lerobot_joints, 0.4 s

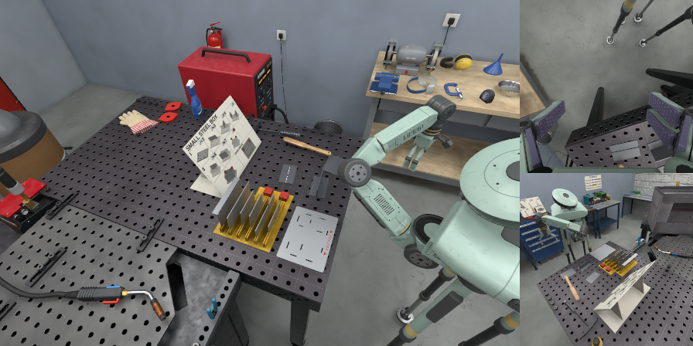R joints -14 121 53 107 46 109 67, 416 -274 173, 0 0 -100, 0 100 0, 120. Torso joints 601. Base. Camera 236 709 1001, 52 -45 -72, -70 -71 -7
{"j1.pos": -13.7, "j2.pos": 121.5, "j3.pos": 52.9, "j4.pos": 107.5, "j5.pos": 46.1, "j6.pos": 109.5, "j7.pos": 67.3, "grip.pos": 100, "t1.pos": 601.0, "forward.pos": 0.0, "left.pos": 0.0, "turn_left.pos": 0.0}

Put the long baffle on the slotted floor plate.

{"j1.pos": -13.8, "j2.pos": 121.4, "j3.pos": 52.8, "j4.pos": 107.5, "j5.pos": 46.1, "j6.pos": 109.5, "j7.pos": 67.3, "grip.pos": 100, "t1.pos": 601.0, "forward.pos": 12.1, "left.pos": 67.5, "turn_left.pos": 0.4}
